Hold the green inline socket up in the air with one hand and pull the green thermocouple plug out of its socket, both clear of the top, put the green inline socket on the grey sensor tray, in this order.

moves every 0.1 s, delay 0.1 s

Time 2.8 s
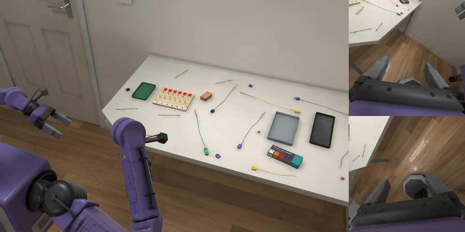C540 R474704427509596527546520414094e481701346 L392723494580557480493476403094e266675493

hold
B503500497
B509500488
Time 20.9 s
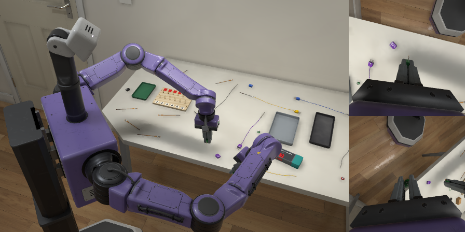C540 R558746452467592522435461565015e520697377 L536756509505600498405506532007e461670541

R529501455492509492500 L498527497
R529502455492509492500 L499526500
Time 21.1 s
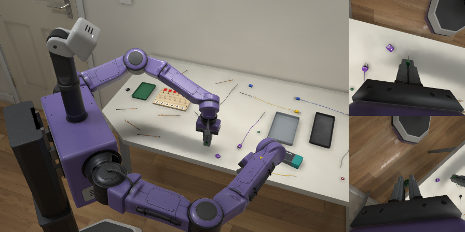C540 R563747443473594520437467571015e519696373 L535760508500600499405500531007e463674538

R528501455492509492500 L500520500
R528501454492510491500 L500514500500500500500
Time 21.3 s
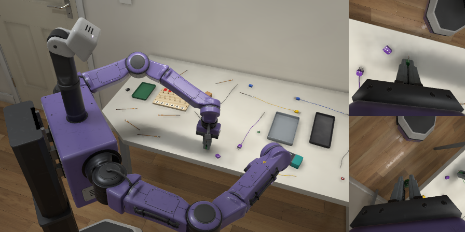C540 R568747436478596517440473575015e518695370 L536765508500600500405500531007e464677538

R528501454492510491500 L500507500
R529501454492509491500 L500503500500500500527
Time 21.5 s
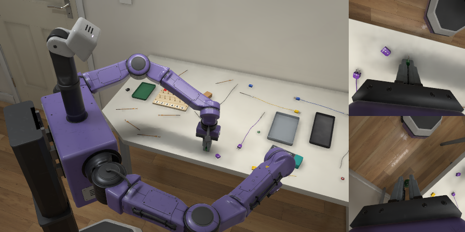C540 R573747427485598513443480580015e516694368 L536766508500600500405500531007e464678537

R528501454492509492500
R528500455492509492500 L500499501500500500526
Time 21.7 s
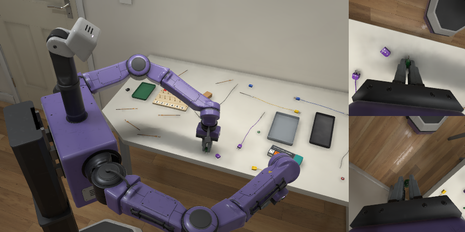C540 R578747419490599509447487584015e515693366 L536766508500600500405500531034e464678537

R525500459492509493500 L500491500
R521500465493507493500 L500480500500500500504
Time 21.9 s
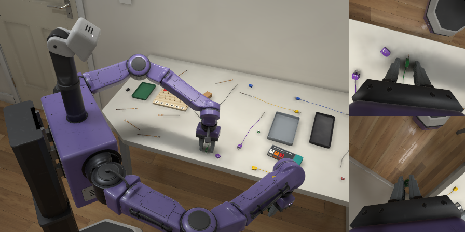C540 R582747413493600506450492586015e515693365 L536766508500600500405500531038e464678537

R516500475495505495500 L500466500
R510500483497503496500 L499457500500500500504e492473499
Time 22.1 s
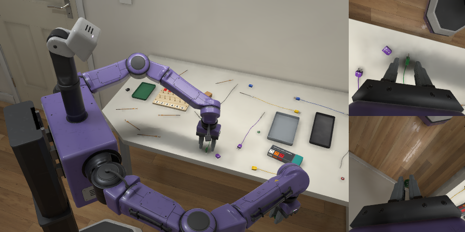C540 R586748406498600501454498589015e514692364 L536761508500600500405500531042e464675538

R505500491 L500450500
R502500496499501499500 L499450500500500500504
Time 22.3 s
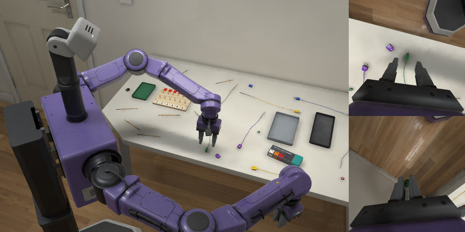C540 R587748404500600500455500590015e514692363 L536752508500600500405500531046e462669537

L499459500
R500500500 L500471500
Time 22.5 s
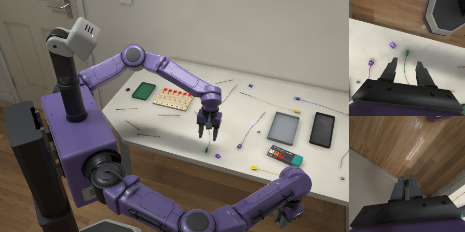C540 R587748404500600500456500590015e514692363 L535746508500600500405500531050e461667537

L500485501
hold
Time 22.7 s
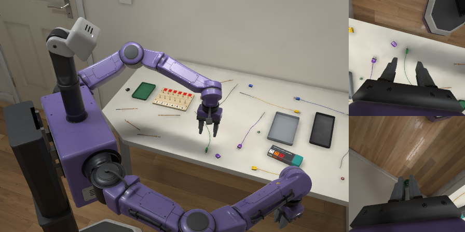C540 R587748404500600500456500590015e514692364 L536740508500600500405500531050e460664537

hold
hold
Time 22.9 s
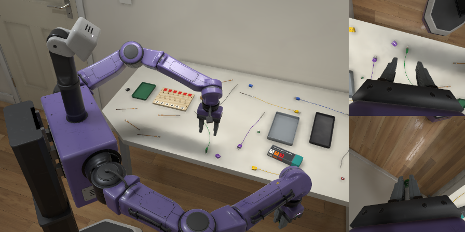C540 R587748404500600500456500590015e514692364 L536740508500600500405500531050e460664537

L500500500 B501500501
B505500508
B514500521
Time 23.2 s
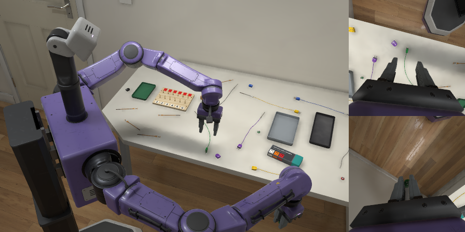C540 R587748404500600500456500590015e515692364 L536740508500600500405500531050e460664538

R501500502 B524501537
R502501505 L501502504 B534502551
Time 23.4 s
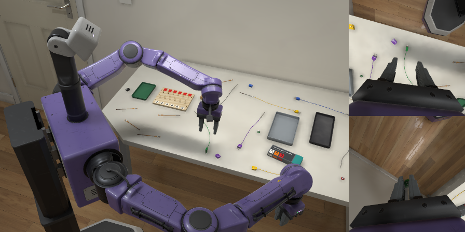C540 R591747411500600500453500588015e522692371 L536739513500600500404500528050e460664542

B542502562
B549503569
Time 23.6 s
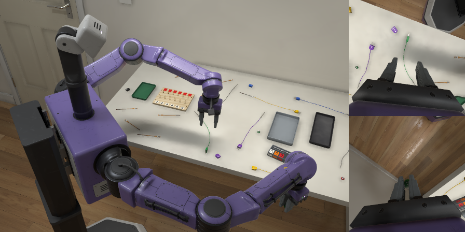C540 R601748430500600500446500584015e536692386 L537740527500600500402500520050e459664550

R500500501 B552503575
R500500502 L500500501 B553504578
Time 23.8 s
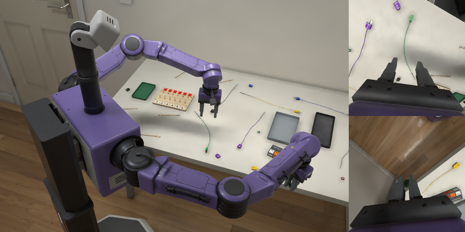C540 R611748455500600500438500578015e551692405 L538740545500600500401500510050e457663560

B551504576
B548503571
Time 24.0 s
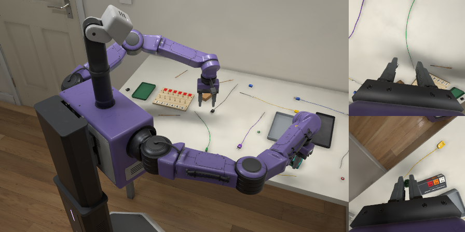C540 R619748483500600500429500571015e565692426 L536740564500600500400500499050e454664570

B543503561
R499498497 B535502551
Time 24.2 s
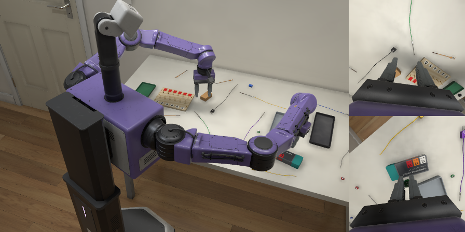C540 R623748508500600499423500564015e574692445 L533741581500600499401500489050e451664578

B526501538
B515501521
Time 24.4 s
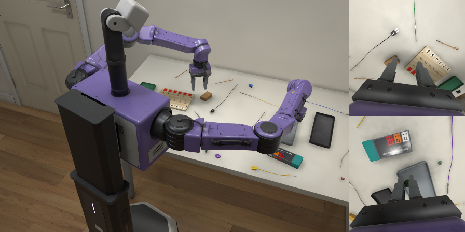C540 R624748526500600499418500558015e580692458 L529741593500600499402500482050e448664583

R499498496 L500498496
R500499495
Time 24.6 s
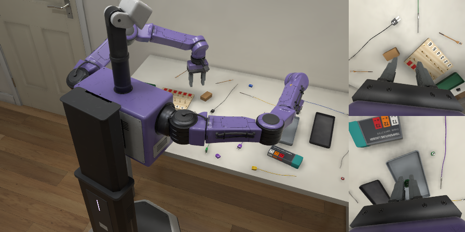C540 R625748533500600499417500556015e581692461 L528741597500600499402500480050e447664584

R500499496
hold
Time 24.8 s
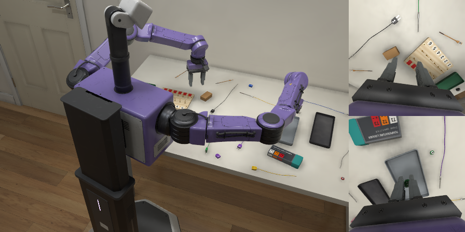C540 R625748531500600500417500556015e581692460 L528740596500600500402500480050e448664584

hold
hold
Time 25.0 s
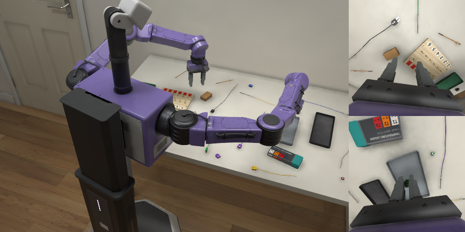C540 R625748531500600500417500556015e581692460 L528740596500600500402500480050e448664584

hold
hold
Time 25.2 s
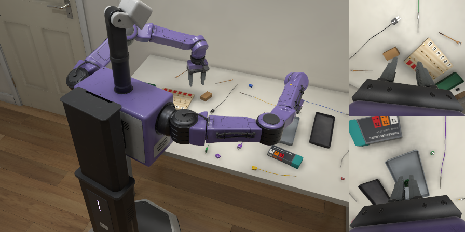C540 R625748532500600500417500556015e581692460 L528740596500600500402500480050e448664584

R500507500 B500500500
R499516501
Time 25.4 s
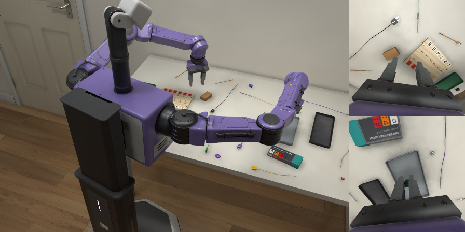C540 R625748531500600500417500556015e581692460 L528740596500600500402500480050e448664584

R499527501
R499533501501500500500
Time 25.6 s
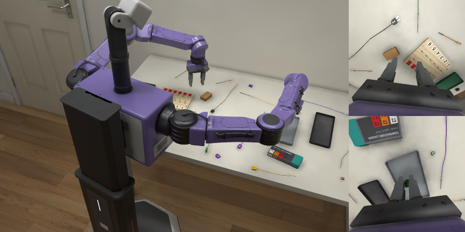C540 R624750532500600500417500556015e581693460 L528740596500600500402500480050e448664584

R500534500
R500530500
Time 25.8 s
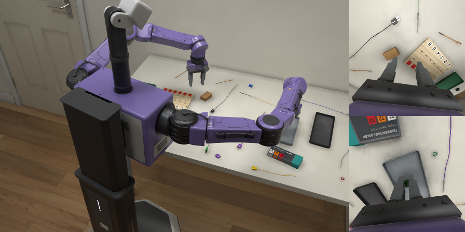C540 R624755532500600500417500556015e581694461 L528740596500600500402500480050e448664584

R500521500
R499514500
